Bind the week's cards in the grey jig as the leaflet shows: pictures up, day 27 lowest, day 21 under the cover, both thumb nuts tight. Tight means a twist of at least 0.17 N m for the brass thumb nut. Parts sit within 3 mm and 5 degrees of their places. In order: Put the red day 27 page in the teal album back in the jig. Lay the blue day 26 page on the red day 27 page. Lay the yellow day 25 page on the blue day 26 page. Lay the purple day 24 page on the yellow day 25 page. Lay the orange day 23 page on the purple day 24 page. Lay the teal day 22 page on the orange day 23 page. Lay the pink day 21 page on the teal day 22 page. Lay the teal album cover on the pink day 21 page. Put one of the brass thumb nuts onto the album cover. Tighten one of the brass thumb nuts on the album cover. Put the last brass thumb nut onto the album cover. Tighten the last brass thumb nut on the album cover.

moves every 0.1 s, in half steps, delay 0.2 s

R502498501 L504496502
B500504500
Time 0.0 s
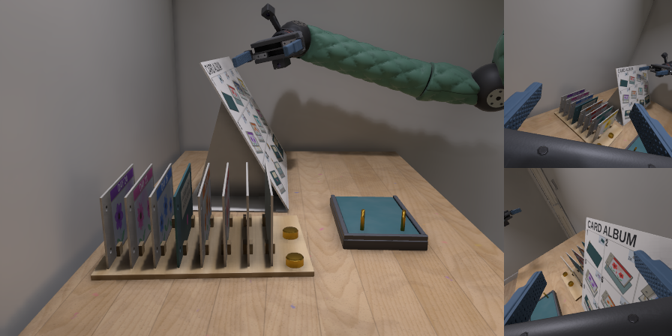C515 R503505492459517410412519544110e648525529 L525485328435507576576500565110e682511267

B500515500
R503496499 L501498498 B500527499
B500532499
B500530500
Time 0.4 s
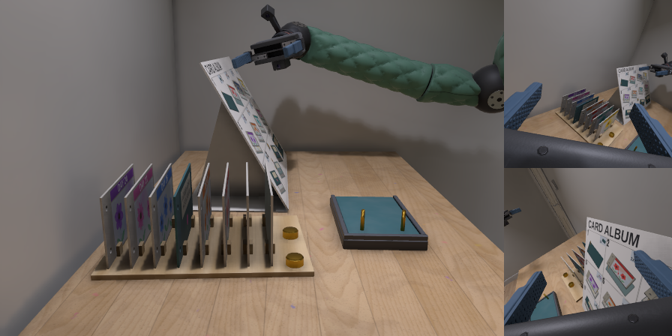C515 R503506489459517410412520544110e648525526 L525484325435508576576501565110e682511264

B500521500
hold
hold
hold
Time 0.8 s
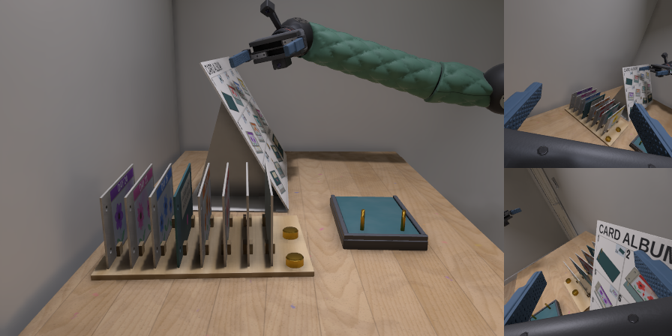C515 R502505475459518411412519544110e647525515 L523485311435507576576500565110e681511252

hold
hold
hold
hold
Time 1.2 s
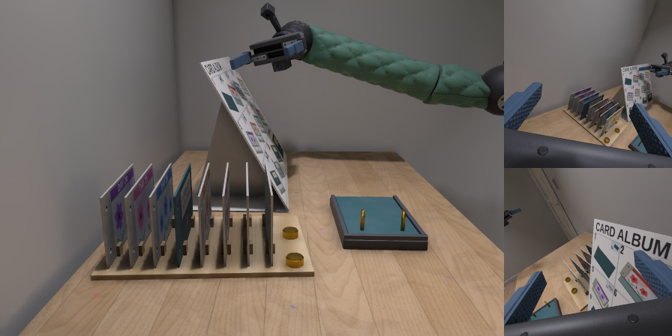C515 R502506479459517410412519544110e647525515 L524484315435508576576501565110e680511252

hold
hold
hold
R509504495504500500500 L501500513493502506460
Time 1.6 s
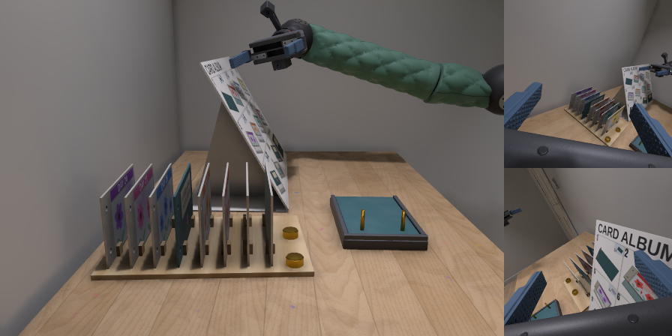C515 R502505476459517410412519544110e647525514 L524485312435507576576500565110e681511252

R514508482511498500500 L498506521484506511460
R521514472516496498500 L494512530476508516460
R524522465520496498500 L490516537470510520460
R532528457528494497500 L488518547463514525460
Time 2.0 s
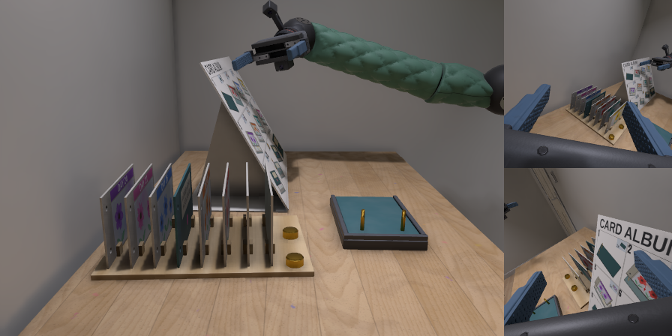C515 R504507474460522411412517544110e648525515 L523486316437510577578510562080e679511252

R537532449534492497500 L487520555457516529460
R542536444538492497500 L485522559454516530478
R545538441538492497500 L485524559454516530500
R542536442537492496500 L485522555454516530500
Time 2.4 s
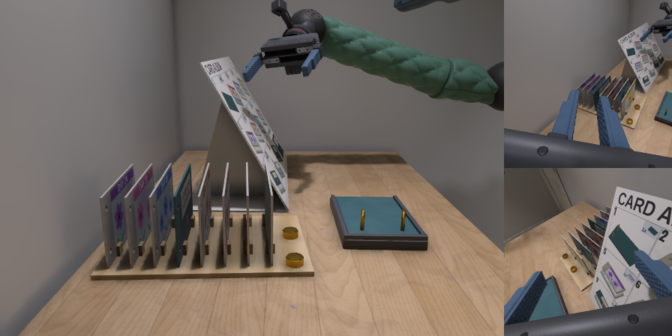C515 R511514463465542417410509543110e651524520 L519491327442521579578542546020e671510250

R542538442537492496500 L485522555456518531500
R543536440539492495500 L486522557456522531500
R545536441539490495500 L485524559457524529500
R544534445537488494500 L484522556459526528500
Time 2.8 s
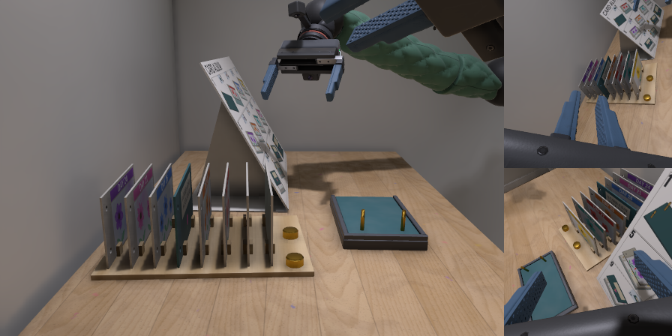C515 R520523450470565430408500539110e653521524 L516497339446534577569570518020e660507248

R544536445536488492500 L485522555461528529500
R544534443536488492500 L487522555459530528500
R547534442534486491500 L487522555460530526500
R545532446534486491500 L485522555462532527500
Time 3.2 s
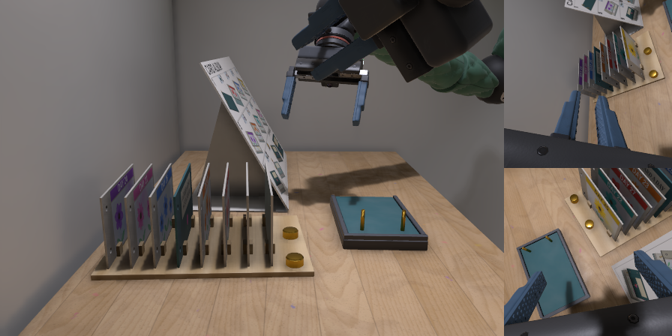C515 R529531438479584450405494530110e647520525 L511503351453546575551584481020e646505248

R545532446535486489500 L485522555462532527500
R543528447533486488500 L486520557464534528500
R539526451531488489500 L487522555465536526500
R536524457527490492500 L487522555466538524500
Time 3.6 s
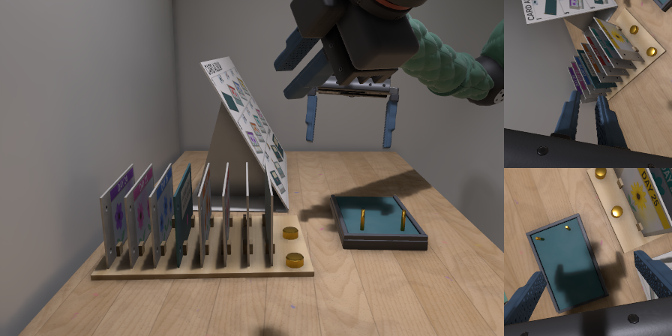C515 R538539425490595472402495518110e639520519 L508508363459558570525581447020e632502251

R532520462525490493500 L486520557468540523500
R528516471520490494500 L487520555471542522500
R525512474516492494500 L486520557471544522500
R516508483511496496500 L486520553471542522500
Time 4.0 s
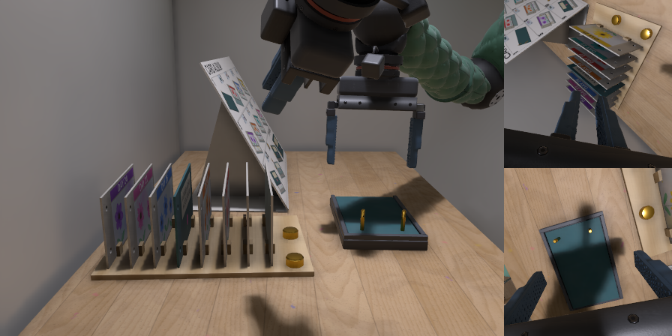C515 R545544416497600492400498510110e631521511 L504514375468568565491567426020e617500256

R512504488508498497500 L487520555471542522500
R507502494504498500500 L486520553472544520500
L485522555472546520500
R504496502500500500500 L485522555474548519500
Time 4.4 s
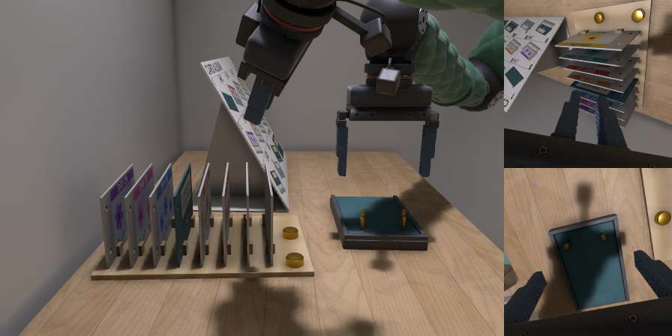C515 R548547412500600500400500506110e627522507 L500519386476577559457545422020e603497264

R504496502 L486520557478550516500
L488520554478548515500
L487520555480552515500
L486520553481552514500
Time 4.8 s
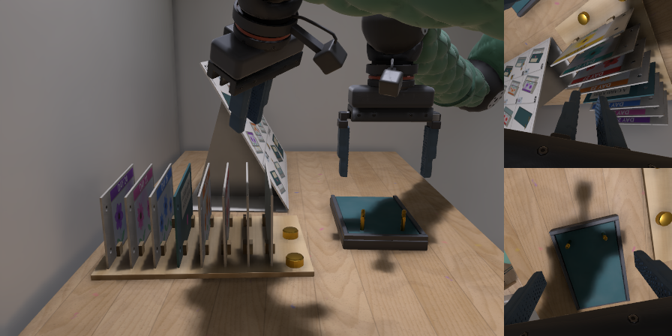C515 R548547412500600500400500506110e627522506 L496525398485585551425524438020e589492274

L486518553482552512500
L487516549483546510500
L490516544484542511500
L490512537487536510500
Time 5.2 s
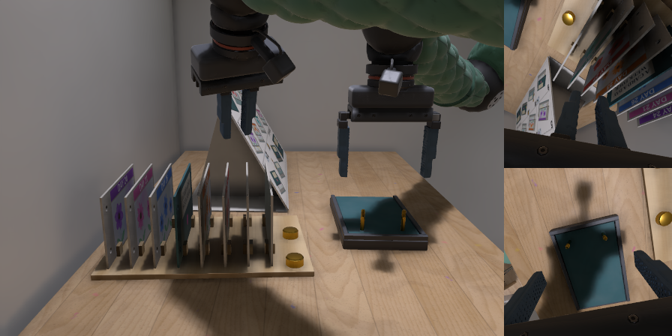C515 R548547412500600500400500506110e627522506 L493530410495590542405509469020e576488286

L492510529490530509500
L495506522491522505500
L498504514494516504500
L500500509497508503500
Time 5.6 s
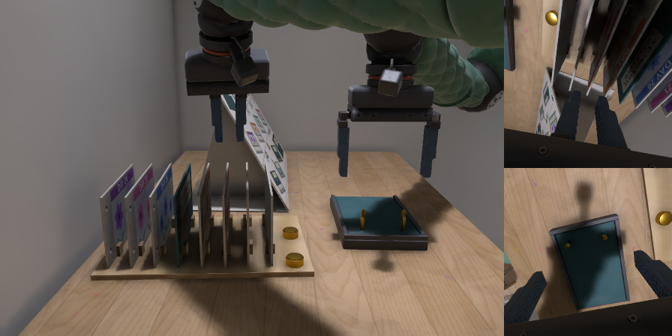C515 R548547412500600500400500506110e627522506 L490533417499594535400501494020e568484296

hold
hold
hold
hold
hold
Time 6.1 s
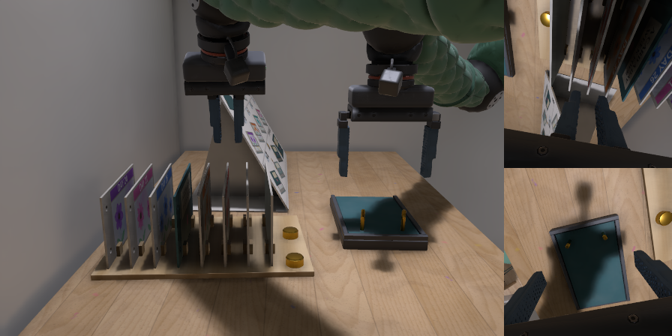C515 R548547412500600500400500506110e627522506 L490534419500595532400500499020e566483300

R503496499 L503494499
hold
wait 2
L503510499
L500526500
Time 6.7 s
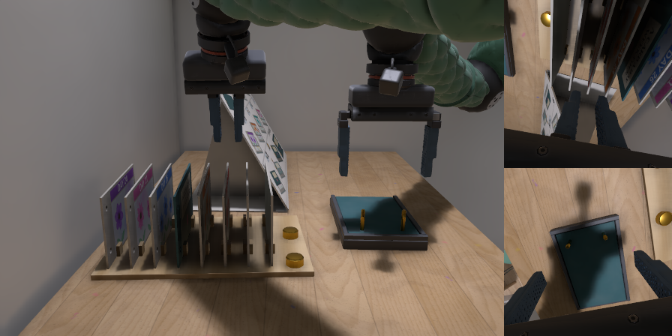C515 R549547412500600500400500506110e627522506 L490533419500595532400500499020e566482299

L498542499
L498550499500498500500
L500548500
L502536501
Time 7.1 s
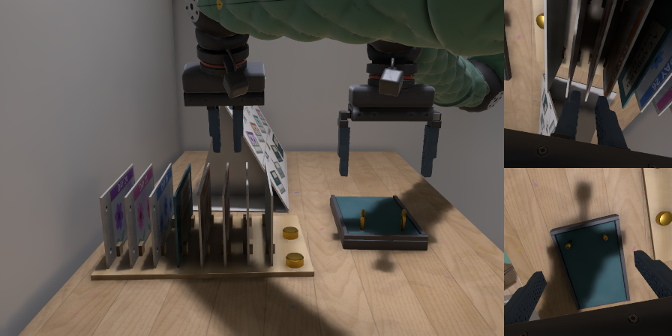C515 R549546412500600500400500506110e627522506 L489539419500595532400500499020e567484300

L503528499
L504524500
L504512502
hold
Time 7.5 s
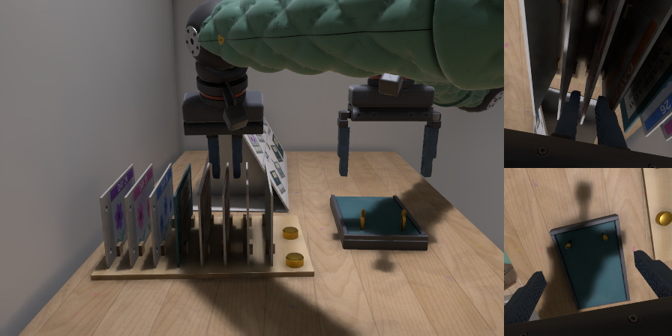C515 R548547412500600500400500506110e627522506 L489549418500595532400500498020e569488302

hold
L501496498500500500480
hold
hold
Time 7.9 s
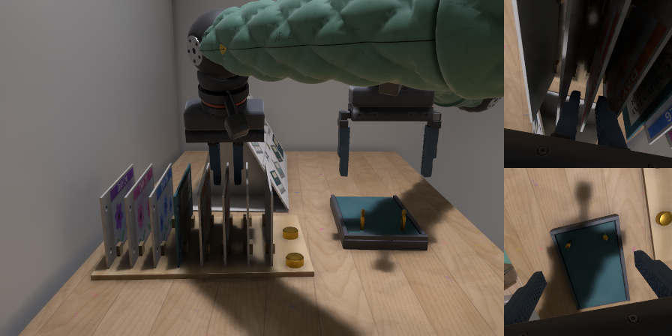C515 R549547412500600500400500506110e627522506 L489551419500595532400500498020e569488303

hold
L503494499
R496490498499498506500 L503482499
R490484498499498513500 L502466501
R484476497501498518500 L504452502
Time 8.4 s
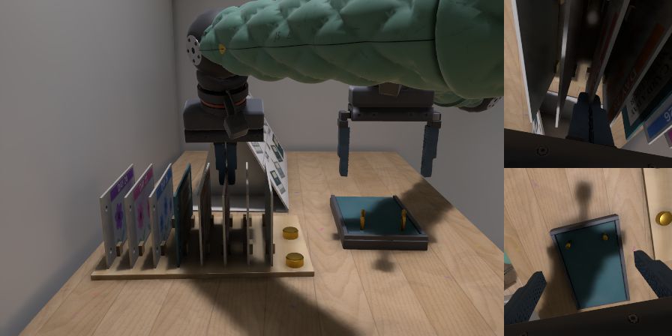C515 R549547412500600500400500506110e627522506 L489550418500595532400500498002e569488302

R477470497500496524500e481486514 L503438503e480476500
R469462495500494530500e481482518 L502420505
R467460495500494535500e486484518 L502408510
R467458495499494537500e487486516 L510406513501500492500
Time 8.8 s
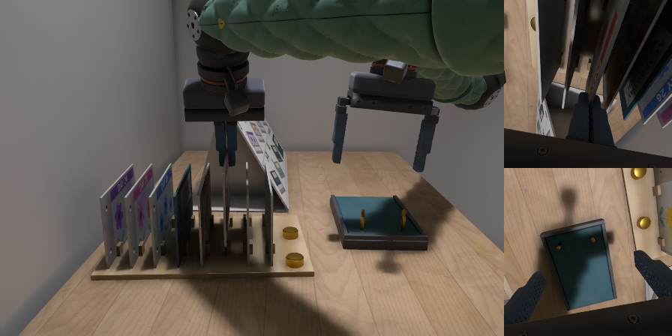C515 R545542411487599500401487504110e625520509 L489541419499595532400500498002e567485301

R467458495500494535500e488488517 L518412514501500483500
R465454496500494535500e487488514 L527440514500498474500
R466454494499494537500e490488513 L534472512503496468500
R466456494499494537500e492488514 L538492512502496466500
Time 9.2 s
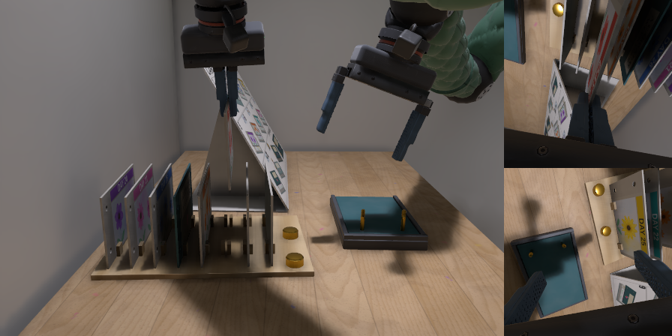C515 R537534410462592499408462500110e623517513 L491522421505594533400506498002e563478301

R468454493500494535500e492488514 L537494510502498466500
R472456494499496532500e493490510 L537494510502498466500
R472460494499496532500e494492508 L537494510502496464500
R470474494500496526500e493494506 L535494511503496468500
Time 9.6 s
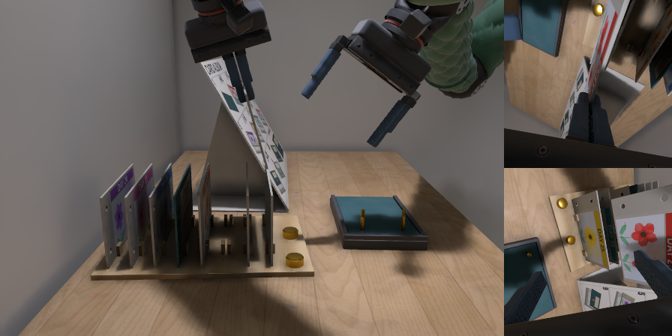C515 R529524409439579496421439496110e622515516 L498519424527590535405530496002e562479305

R467486495500496520500e491494500 L529494508502498470500
R469500495501498513500e491496496 L525494507502498475500
R476510496e492498494 L524494506501498478500
R488508497e492500494 L518496503501498483500
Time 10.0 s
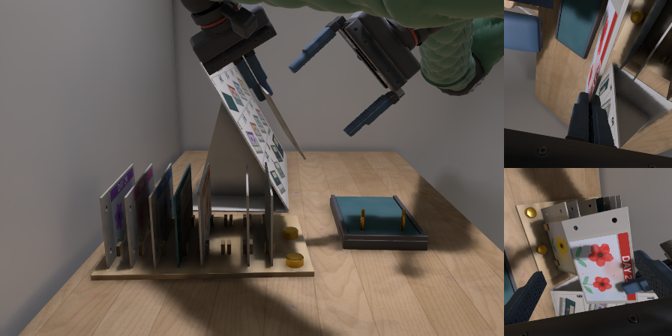C515 R522519408425566494434425494110e622513518 L505518426547580537415552494002e563482310

L513494501501498487500
hold
L504496500
hold
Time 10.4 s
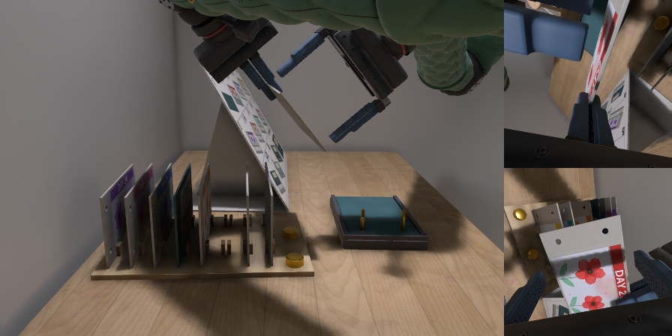C515 R518520407423564494436423494110e621513517 L509518427557573539423563493002e563484313

hold
R493506497
R486512496500498500500
R484512497
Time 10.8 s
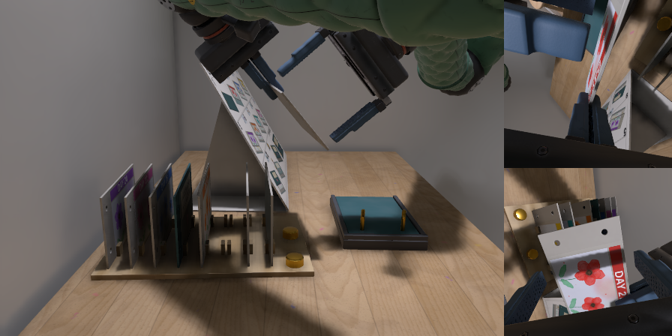C515 R518520407423564494436423494110e621513517 L509518427557573539423564493002e564485313

R487510499
R494504498
hold
R503498499500500500475
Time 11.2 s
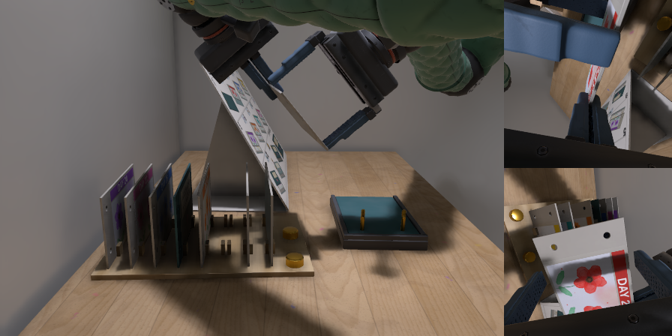C515 R515523407424564493436423493110e620514517 L509518427557573539423564493002e564485313

R503498499
hold
hold
L503496499500500500518
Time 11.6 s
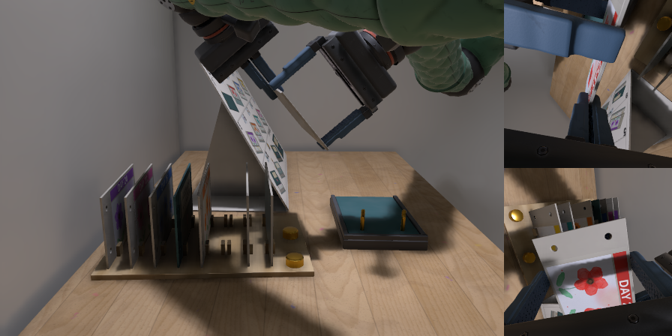C515 R515524407424564493436423494099e621514516 L509517427557573539423564493002e564485313

hold
hold
hold
R503498497 L501496498
R512508498 L492490492
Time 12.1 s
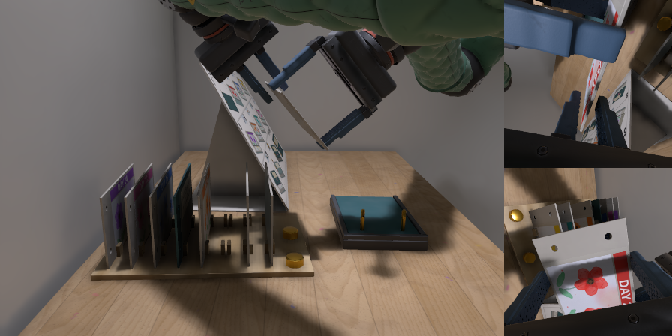C515 R515524407424564493436423494098e620514516 L509517427557573539423564493020e563484313

R523520501502500496500e506502502 L481484488500500504500
R533528505501502487500e505500504 L465492485501502513500
R535530509500504480500e503502499 L452506486499502522500
R539530510501504472500e501504494 L441522485499502528500
